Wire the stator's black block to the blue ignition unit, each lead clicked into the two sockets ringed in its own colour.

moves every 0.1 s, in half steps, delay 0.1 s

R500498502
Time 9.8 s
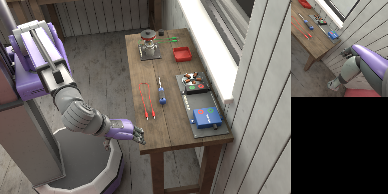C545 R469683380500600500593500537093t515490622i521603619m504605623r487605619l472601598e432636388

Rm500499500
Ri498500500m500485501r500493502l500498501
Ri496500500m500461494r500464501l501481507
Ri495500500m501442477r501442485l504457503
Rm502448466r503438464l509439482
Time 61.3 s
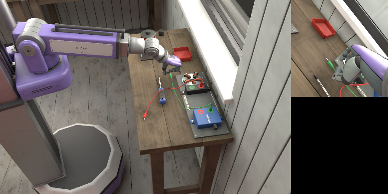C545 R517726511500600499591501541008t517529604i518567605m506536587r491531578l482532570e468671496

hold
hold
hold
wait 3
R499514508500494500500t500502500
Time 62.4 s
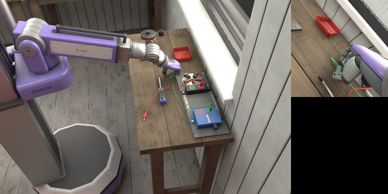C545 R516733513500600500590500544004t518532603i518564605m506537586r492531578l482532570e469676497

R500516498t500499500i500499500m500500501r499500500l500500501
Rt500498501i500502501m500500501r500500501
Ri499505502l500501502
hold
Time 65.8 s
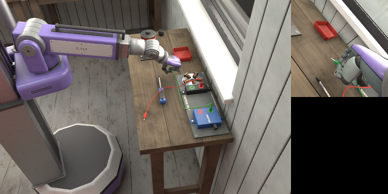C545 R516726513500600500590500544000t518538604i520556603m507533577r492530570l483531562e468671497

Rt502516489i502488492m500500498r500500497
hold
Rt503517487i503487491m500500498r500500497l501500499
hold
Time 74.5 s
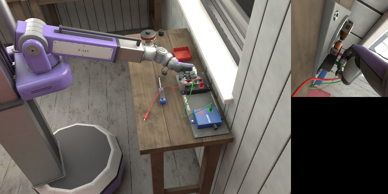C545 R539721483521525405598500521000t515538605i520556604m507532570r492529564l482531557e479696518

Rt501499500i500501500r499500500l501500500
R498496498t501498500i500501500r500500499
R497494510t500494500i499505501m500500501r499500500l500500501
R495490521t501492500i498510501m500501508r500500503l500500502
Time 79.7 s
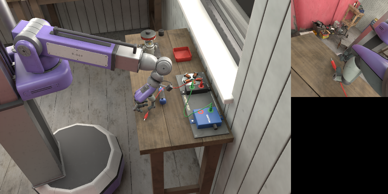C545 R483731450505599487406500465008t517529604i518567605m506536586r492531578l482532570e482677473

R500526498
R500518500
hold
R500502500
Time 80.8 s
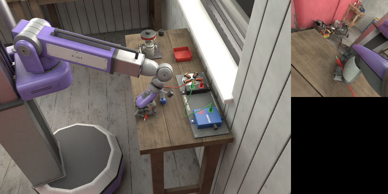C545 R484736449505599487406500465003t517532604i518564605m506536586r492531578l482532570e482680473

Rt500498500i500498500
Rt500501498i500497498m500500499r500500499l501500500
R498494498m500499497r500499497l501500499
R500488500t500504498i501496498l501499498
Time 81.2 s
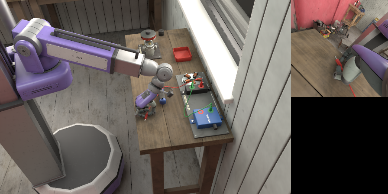C545 R484736449505599487406500465001t518533603i519561604m506536586r492531578l482532570e482680473

R500484500t500504499i501496499m500499497r500499496l501499498
R500482500i501496499m500499497l501500498
R498478500t500505499i500495499r500500497l501500498
R498474500t501506498i501495498m500499498r500500497
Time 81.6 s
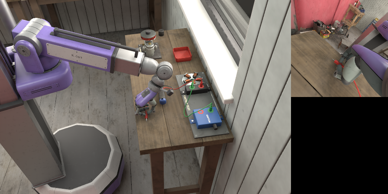C545 R484733449505599487406500465000t518535603i520557603m506535583r492530575l482531567e482678473

R498472500t501507497i501494497m500499498r500500497l501500499
R500470498t501508496i502493496l501500499
R500476498t500509495i501492496m500500498r500500497
R500488500t500510494i501492495l501500499
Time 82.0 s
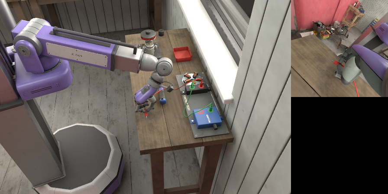C545 R484727449505599487406500465000t518537604i520556603m506534580r492530572l483531565e481672473

Rt501511493i501491495
Rt501512492m500500499r499499497l501500499
Rt501513491i502490494m500499499
hold
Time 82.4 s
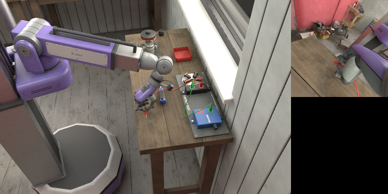C545 R484726449505599487406500465000t518537605i519556603m506534578r492530571l483531563e482672473

Rt502514490i502489493m500499498r500500498l501500499
hold
R498502500t502516489i502488492r500500497
R498516500
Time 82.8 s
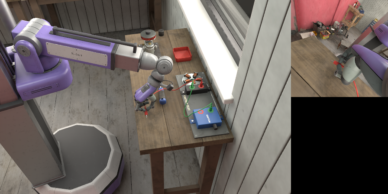C545 R484726449505599487406500465000t518537605i520555603m506533577r492529569l483531562e481672473

R500532500t502517487i503487491m500500498r500500497l501500499
R500538500
R500534500t502519485i503487491
R500524498
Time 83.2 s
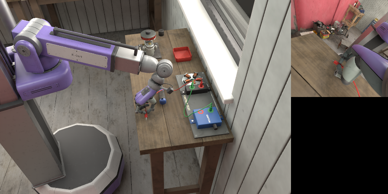C545 R484731449505599487406500465000t518537605i519555603m506533575r492529568l483531561e482677473

R498518498t502520483i503487491m500500499r499500497l501500499
R498508500t502521482i502489495m500500498
Rt502517488i502489493
Ri503488492r500500498
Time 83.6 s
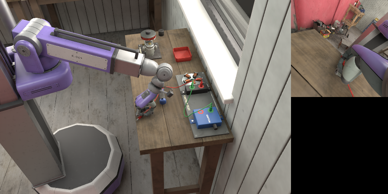C545 R484735449505599487406500465000t518542602i521550600m506533573r492529566l483531559e482680473

Rt503518487i503487490m500500499r500500498l501500500
Rt503519486i503486489l501500499
Rt503519485m500500498r500500498
R498496500t503518486m500500499
R496484501500502500500t501510492i501495495m500501503r499500503l500500502
R490472499500508500500t500496500i499509502m500502510r499501506l500500506
R478470501500516500500t499488500i497517505m500503513r499502512l500501508
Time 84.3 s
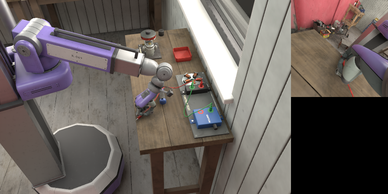C545 R483733450505599487406500466000t518542603i521551600m506533573r492529566l482531559e481678473

R470482502500522500500t499486502i497517505m500503511
R472502502500520500500t500488502m500501503
R482518498500514500500t500495501m500501502r500501503l500501506
R492524499m500500502
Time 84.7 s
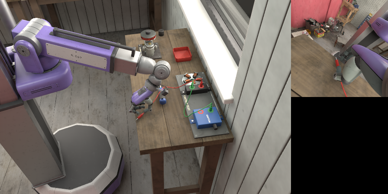C545 R478731450504599486402501478009t517529604i518568605m507536584r491531577l483532566e478677471

R498520498m500500502
R504512498
R509506495
R513504494
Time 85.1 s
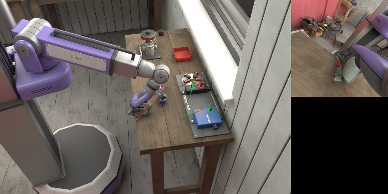C545 R478735449503599486402500480010t517528604i518569605m507536586r492531579l482532570e479680470

R513504494t500501500
R514502496i500499500
R514502498
R510498501
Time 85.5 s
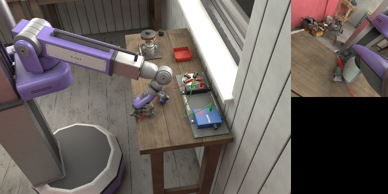C545 R481736448503599486402500480009t517529604i518568605m507536586r492531579l482532570e482681469

R504496501t501501499r500500499
R497488504t501507497i501494497m500499497r500499496l500500498
R493482507t501511495i502489495m500498496l501499496
R493478509t500498501i500500501m500500501r500500499l500500501
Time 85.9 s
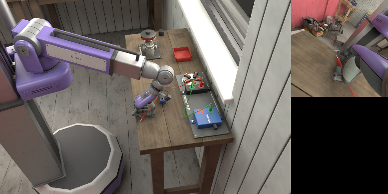C545 R481734449503599486402500480003t518533603i518565603m507536585r492531577l482532569e482679470

R495480509r500500501
R497488506l500501502
Rl500501501
Rl500501501
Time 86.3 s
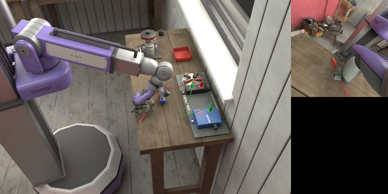C545 R481731450503599486402500480007t518529604i518566605m507536587r492531578l482532570e481677471

hold
hold
R499500496500508500500
R499500490500516500500
R500502486500522500500
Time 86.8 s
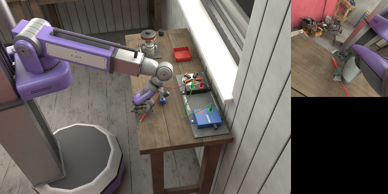C545 R481732450502599486401500485007t518529604i518567605m507536587r492531578l482532570e482677469

R500504486500524500500
R501510490500518500500
R499516494500510500500
R500518498
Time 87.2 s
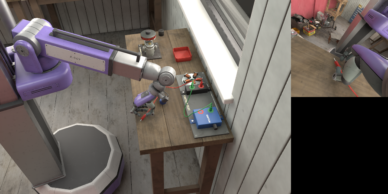C545 R481734447501599486400500498007t518529604i518567605m507536587r492531578l482532570e484679465

R498514500
R498506500
hold
R500500500
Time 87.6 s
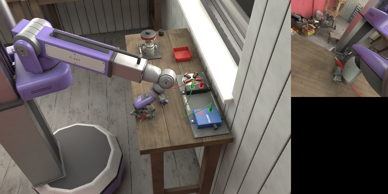C545 R481736447500599486400500498007t518529604i518567605m507536587r492531578l482532570e484680465

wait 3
Rt500504500i500497500
Rt500505500i501495499
hold
Ri501495499
Ri500495499
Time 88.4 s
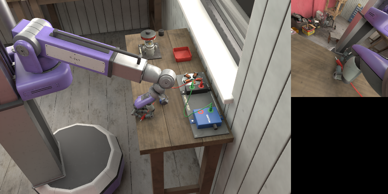C545 R481736448501599486400500498001t518533604i519563605m507536587r492531578l482532570e484681465

Rt500502500
Rt500501498i500497498
Rt500502498m500500498r500500498l501500499
R500496500t500504498i501496498m500499497r500499497l501499498
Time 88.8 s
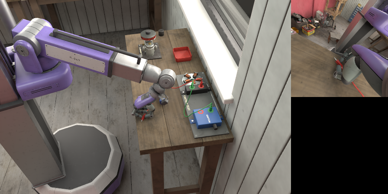C545 R481736448501599486400500498000t518534604i519559603m507536587r492531578l482532570e484681465

R500488500m500499497
R500482500t500504499m500499497r500499497l501500498
R498480500t500505498i500496499r500500497l501500498
R500480500500498500500t501506497i501495498m500499498r500500497
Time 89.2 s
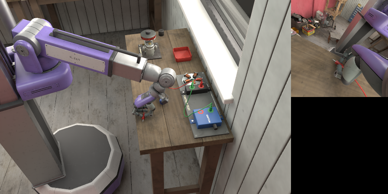C545 R481734448501599486400500498000t518536603i519557603m507535583r492530576l482531568e484679465

R502476500500494498500t501506497i501494497m500499498r500500497l501500499
R506474499499488496500t501507496i501493497m500499498r500500497l501500499
R510474501501482494500t501508495i501493496m500500498
R510478503501480494500t501509495i502492496m500500498r500500497l501500499
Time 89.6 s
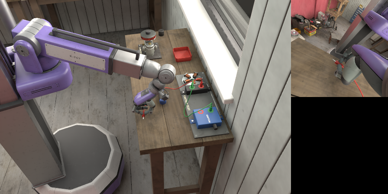C545 R482729447503599486400502492000t518537604i519556603m507534581r492530573l483531565e483673466

R508484503499484496500t501510494i502492495
R506490501499490496500
Rt502512492i500491494m500500499r500499497l500500499
hold
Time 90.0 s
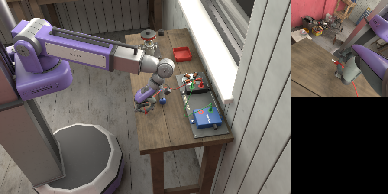C545 R484726448508599487402505483000t517537605i522555603m507534579r492530572l483531564e482671468

Rt502513491m500499498l501500499
hold
Rt502514490i502489493m500499498r499500498l501500499
hold
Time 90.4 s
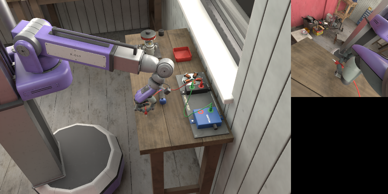C545 R484726448508599487402506483000t518537604i519555603m507533578r492529570l483531563e482671468

Rt502515489i502488492m500500498r499500497
hold
Rt502516488i502487491r500500497l501500499
hold
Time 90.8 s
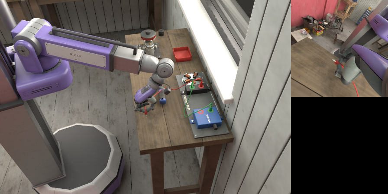C545 R484726448508599487402505483000t518538604i520555603m507533576r492529569l483531561e482671468

Rt502517487m500500498r500500497
hold
Rt502519486i503486490l501500499
hold
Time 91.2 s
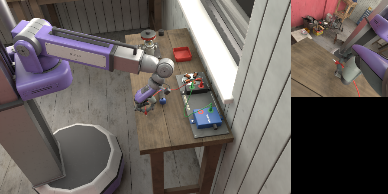C545 R484726448508599487402505483000t518538604i520555603m507533574r492529567l483531560e482671468

Rt502520485i503485489m500500499r500500497
hold
Rt503521483i504484488m500499498l501500499
hold
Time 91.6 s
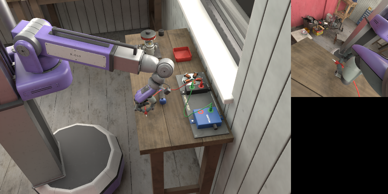C545 R484726448508599487402505483000t518538605i520555603m507533573r492529565l483531559e482671468

Rt503522482i504483487m500500498
hold
hold
R500496500500498500500
R502478500499490496500
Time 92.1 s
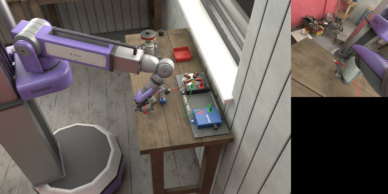C545 R484726448508599487402505482000t518538605i519555603m507533571r492529565l483531558e482671468

R506456501496482488500
R512436502494470485500
R521428503492458483500
R529432504488450485500
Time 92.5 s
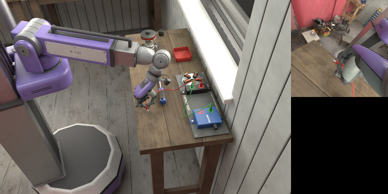C545 R487714448519597487408513463000t518538605i519555603m507533571r492529565l483531558e477661473

R533440504486444488500
R535450504485442494500
R535460504484442498500
R537468505480442503500
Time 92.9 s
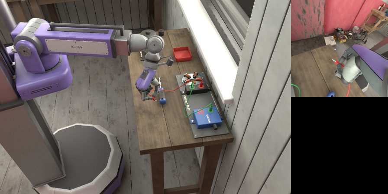C545 R494704449529595487431512429000t518538605i519555603m507533571r492529565l483531558e471654481

R537474503479444507500t503522481m500500499r499500498l501500499
R539480503479444511500
R539484505477446513500
R539488505476446515500
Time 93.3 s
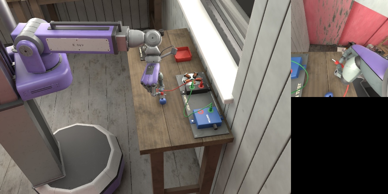C545 R502699450528595485464496407000t518538604i519555603m507533570r492529564l483531557e470654486

R539490505474448517500
R539492503473450522500
R537496503471452522500
R537500503471452524500
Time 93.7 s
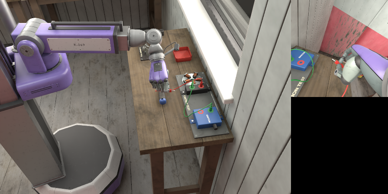C545 R510698450520595475501475403000t518538604i519555603m507533570r492529564l483531557e471657490

R537500503471454524500
R537502503469456526500
R537504503467456528500
R537506503467458528500
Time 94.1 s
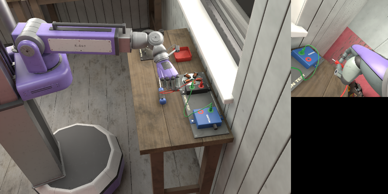C545 R518698451512591460538459417000t518538604i519555603m507533570r492529564l483531557e473661492

R535508504467460528500
R535510504465460529500
R534510502466462531500
R534514500464464531500
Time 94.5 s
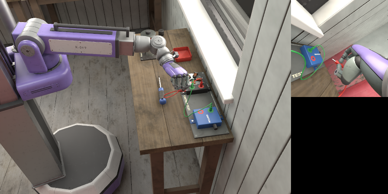C545 R524699451507582444564453439000t518538604i519555603m507533570r492529564l483531557e474666493

R534516498464464531500
R534518498464466531500
R534520496464466533500
R534522496462466533500
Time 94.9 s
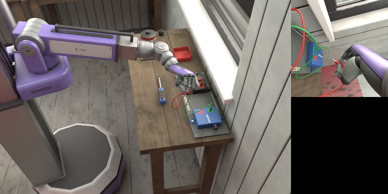C545 R532703450506565424588461473000t518538604i519555603m507533570r492529564l483531557e478674493

R533524492462468533500
R533528490460470533500t503522480i504483488r500500499
R532534486462470533500
R530536482466474531500
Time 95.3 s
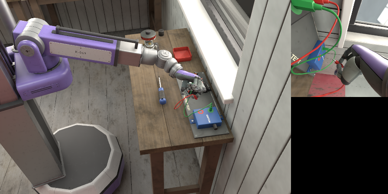C545 R539708447511543410598481503000t519538604i519555603m507533570r492529564l483531557e482682490

R526536479469478528500
R518530482476484521500
R512524484484490514500
R505512489493494507500
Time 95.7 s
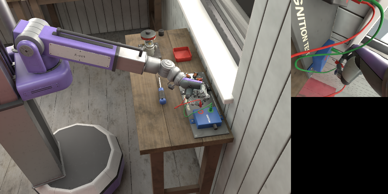C545 R544714443516529406599498516000t519538604i519556604m507533570r492529563l483531557e484688487

R501504496
hold
hold
hold
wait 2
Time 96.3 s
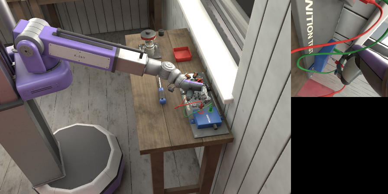C545 R544715443517528406598500518000t519539605i519556604m507533570r492529563l483531557e485689485

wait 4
Rt502522479
R498502500
R496508501
R496512501
R498510500
